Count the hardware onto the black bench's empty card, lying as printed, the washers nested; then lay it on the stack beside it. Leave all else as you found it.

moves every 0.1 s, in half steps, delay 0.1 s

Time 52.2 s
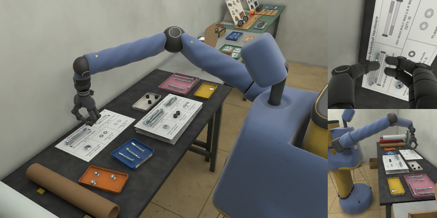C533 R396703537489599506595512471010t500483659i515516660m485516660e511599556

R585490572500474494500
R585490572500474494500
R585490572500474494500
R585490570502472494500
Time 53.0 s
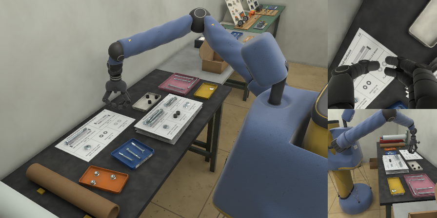C533 R433700567493600504599506510010t500483659i515516660m485516660e543587584

R585490572502474494500
R585492570502474494500e567482535
R585490568502474494500
R585490570502474494500
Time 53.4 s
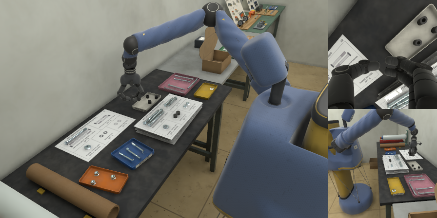C533 R451699583496600504596503529010t500483659i515516660m485516660e560582593

R585488570502474494500
R585490570502474494500
R585490570502474494500e568486521
R585490570502474494500e568486519
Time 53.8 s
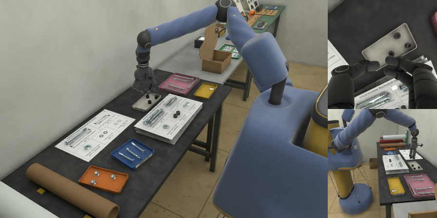C533 R467697596498600504589500545010t500483659i515516660m485516660e572580598

R585488570502474494500e568488517
R585490570502474494500e568492517
R585490570502474494500e566494515
R585488570502474494500e568500517
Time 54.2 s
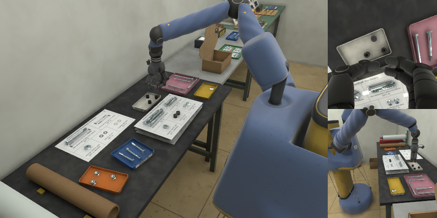C533 R487696613500600505577496564010t500483659i515516660m485516660e592577603

R585490570502474494500e569522529
R583490570502474494500e569526529
R581492568502476494500e564514519
R577490561502476494500e556502509
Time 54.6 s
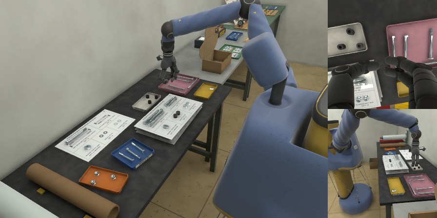C533 R505694629502600506563494577010t500483659i515516660m485516660e608580608

R569490553502478496500e548500505
R557490545502482496500
R545492537502486496500
R534494527502490496500
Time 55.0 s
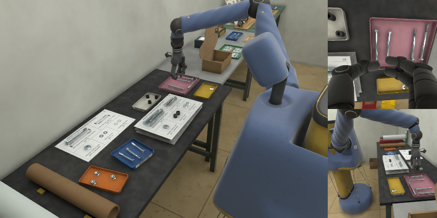C533 R518693639504600507551492585010t500483659i515516660m485516660e618579608

R518496512
R506496502
hold
hold
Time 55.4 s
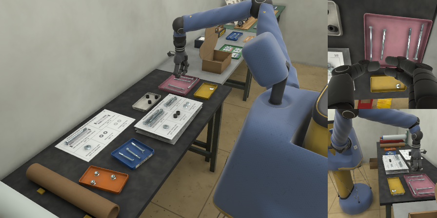C533 R520693641504600507550492586010t500483659i515516660m485516660e619579608

hold
hold
R500496496
R498496496
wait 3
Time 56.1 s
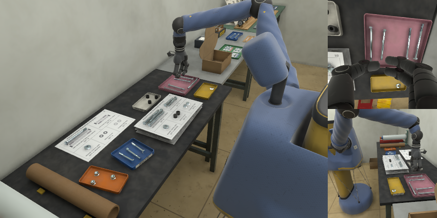C533 R520693641505600507550491586010t500483659i515516660m485516660e619579608

R498502498t500492500i500508500m500508500
R494510500t500484501i500516500m500516500
R490512504t500480504i500523508m500524508
R490512504t500481511i500522513m500522513
R492510502t500486512
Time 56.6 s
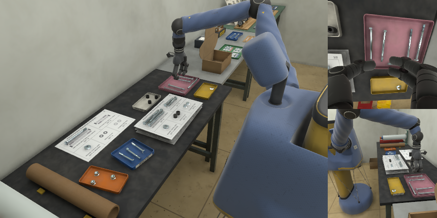C533 R519695642505600507550491586037t500469660i515529662m485529662e617580609

R492510502
R492510502t500495505
R490512502t500496502
R490512504t500500499
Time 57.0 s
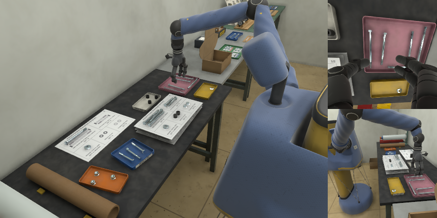C533 R517698643505600507550491586067t500454673i515544673m485544673e614582610

R490512504
R492510502t500502499
R492512502
R494512502
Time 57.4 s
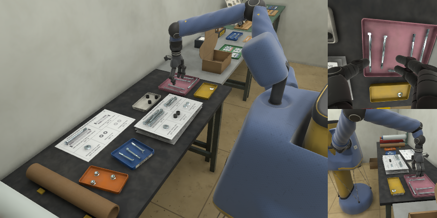C533 R515702644505600507550491586067t500455672i515544673m485544673e612584611

R494514502
R494512500
R496512500e498524514
R496514500e502532518
